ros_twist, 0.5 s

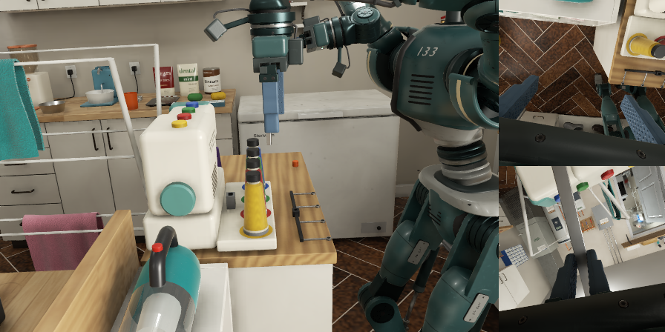R 437 -40 401, 96 -20 -19, 24 96 16, 15. L 501 306 328, 0 0 -100, -26 -96 0, 110. Base. Camera 618 960 480, -10 -94 -33, -99 13 -5

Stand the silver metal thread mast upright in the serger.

right_twist: {linear: {x: 0.091, y: -0.006, z: -0.027}, angular: {x: -0.07, y: -0.46, z: 0.36}}
right_gripper: {position: 0.000}
left_twist: {linear: {x: 0.000, y: 0.000, z: 0.000}, angular: {x: 0.00, y: 0.00, z: 0.00}}
left_gripper: {position: 0.110}
cmd_vel: {linear: {x: 0.000, y: 0.000}, angular: {z: 0.000}}
